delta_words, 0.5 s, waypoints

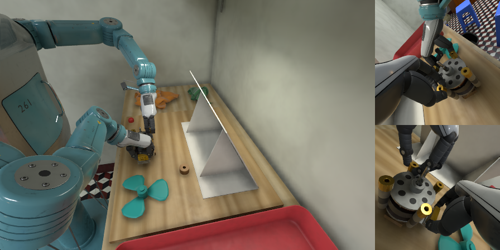R -158 482 461, -2 99 12, 98 0 18, 17, tips 15 24 124, 15 68 125, 6 45 63. L -144 436 560, 1 100 0, -28 1 96, 7, tips 15 -34 124, 24 -56 125, 6 -56 125. Base. Camera 547, 0 60 80, 100 -1 0

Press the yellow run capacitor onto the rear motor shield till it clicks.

R down 8 tipaway 0 close 15t502526492i504473491m500500500 L left 1 down 6 away 1 tipaway 0 close 7t501474490i497512495m500510495
